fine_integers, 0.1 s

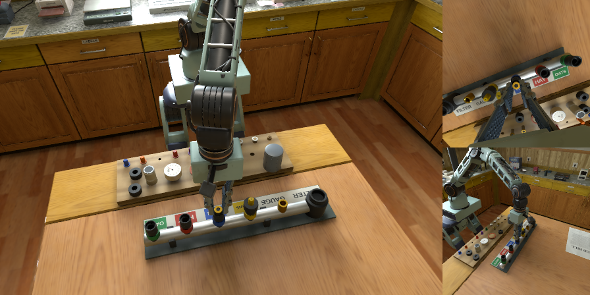R 595 -67 118, -1 0 -100, -13 -99 0, 18. Base. Camera 976 -139 694, -69 15 -71, 23 97 -2
59541,-6721,11829,31311,-1970,-111,1842,0,0,0

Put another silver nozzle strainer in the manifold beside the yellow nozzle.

59536,-6725,11544,31314,-1963,-104,1276,-2,3,0
